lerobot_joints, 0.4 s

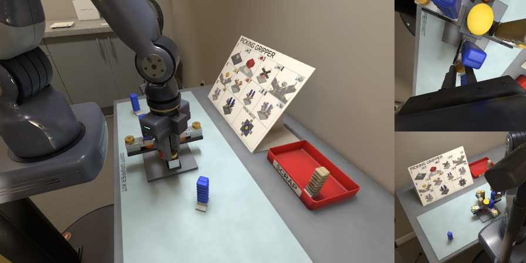R joints 21 31 120 0 28 32, 338 -107 127, 0 0 -100, 79 61 0, 22. Torso joints 538. Base. Camera 293 -478 466, 23 76 -61, 95 -31 -3
{"j1.pos": 20.9, "j2.pos": 31.2, "j3.pos": 120.4, "j4.pos": -0.4, "j5.pos": 28.3, "j6.pos": 31.7, "grip.pos": 20, "t1.pos": 537.6, "forward.pos": 0.0, "left.pos": 0.0, "turn_left.pos": 0.0}

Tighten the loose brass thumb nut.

{"j1.pos": 21.1, "j2.pos": 31.2, "j3.pos": 120.4, "j4.pos": 0.4, "j5.pos": 28.2, "j6.pos": 81.8, "grip.pos": 0, "t1.pos": 537.5, "forward.pos": 0.0, "left.pos": 0.0, "turn_left.pos": 0.0}
